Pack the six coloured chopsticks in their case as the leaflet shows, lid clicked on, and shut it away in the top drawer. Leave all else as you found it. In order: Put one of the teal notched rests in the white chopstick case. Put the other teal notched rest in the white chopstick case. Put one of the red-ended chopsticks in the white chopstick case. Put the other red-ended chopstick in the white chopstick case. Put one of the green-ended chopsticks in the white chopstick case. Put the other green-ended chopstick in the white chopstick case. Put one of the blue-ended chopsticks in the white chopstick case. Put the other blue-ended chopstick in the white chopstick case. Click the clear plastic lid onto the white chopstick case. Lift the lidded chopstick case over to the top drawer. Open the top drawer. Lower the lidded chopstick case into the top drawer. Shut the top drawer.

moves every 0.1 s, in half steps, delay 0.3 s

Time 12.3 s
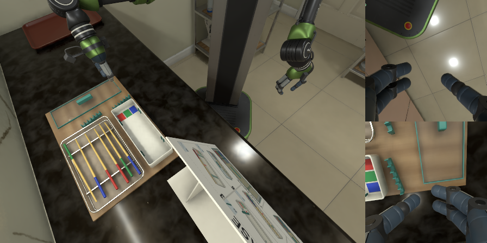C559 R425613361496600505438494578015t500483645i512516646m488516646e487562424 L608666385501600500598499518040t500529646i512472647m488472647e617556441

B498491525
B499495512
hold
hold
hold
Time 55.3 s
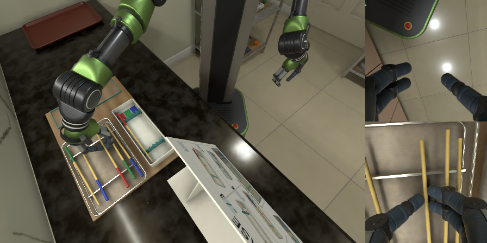C559 R424633304506600504576493564003t500489646i512510647m488510647e471555388 L608666397501600500595499531040t500529646i512472647m488472647e606556456

Rt500506497i500495498m500495498
hold
hold
R500490503
R500480503
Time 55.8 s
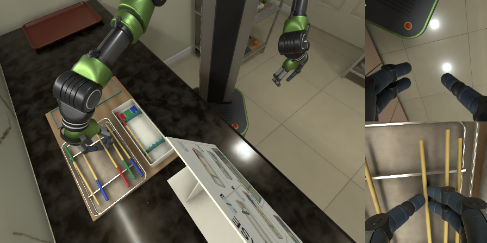C559 R424633304506600504576493564002t500490645i512509646m488509646e471555388 L608666397501600500595499531040t500529646i512472647m488472647e606556456

R500462503500502500500
R501450501500506500500
R509450502501522499500
R516456504504542496500
R527472503505570491500
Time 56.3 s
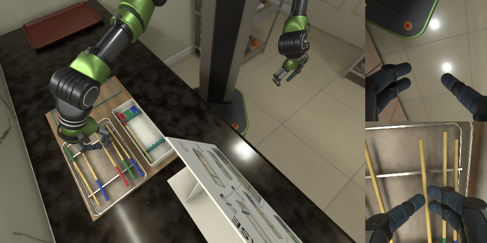C559 R424629304506600504577493564002t500490645i512509646m488509646e471555389 L608666397501600500595499531040t500529646i512472647m488472647e606556456

R533484503505592488500
R537494504505608486500
R538496505504612484500
R538496505501614484500
R540498507498614485500
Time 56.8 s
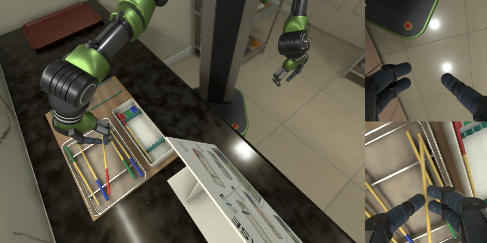C559 R429623305513599503596487526002t500490645i512509646m488509646e472554387 L608666397501600500595499531040t500529646i512472647m488472647e606556456

R541498505495616485500
R543498507494616486500
R543498507491614486500
R543498509490614488500
R544498508487614491500
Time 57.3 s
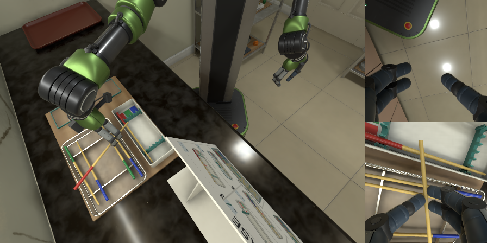C559 R437622305520597486581476447002t500490645i512509646m488509646e472552383 L608666397501600500595499531040t500529646i512472647m488472647e606556456

R544498508485614492500
R544498508484614496500
R544498508483614498500
R546500506483614501500
R547502505485612502500
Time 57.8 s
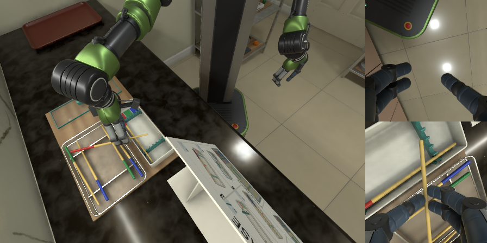C559 R446622306506593465513464408002t500490645i512509646m488509646e475555389 L608666397501600500595499531040t500529646i512472647m488472647e606556456

R544506505486600501500
R540510504487586499500
R530514506490562496500
R521512503493540496500
R510508504496520496500
